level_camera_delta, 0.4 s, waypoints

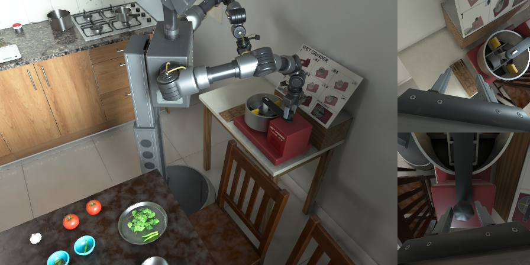R 453 1059 1303, 0 100 0, 75 0 67, 51. L 294 989 1677, 41 91 -12, -27 0 -96, 56. Base. Camera 1314, -1 67 74, 100 1 0

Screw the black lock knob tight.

R501500499500500500456 L500500500 B500500500
